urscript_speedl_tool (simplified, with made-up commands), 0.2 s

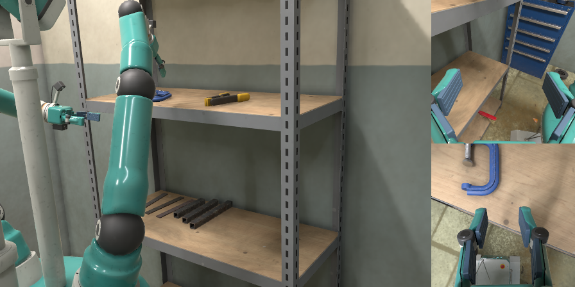R -200 109 1385, 14 76 64, 98 -1 -21, 40. L -399 243 1314, 97 15 -19, -18 -8 -98, 96. Camera 717, -1 25 97, 100 4 0

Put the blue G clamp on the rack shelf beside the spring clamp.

halt
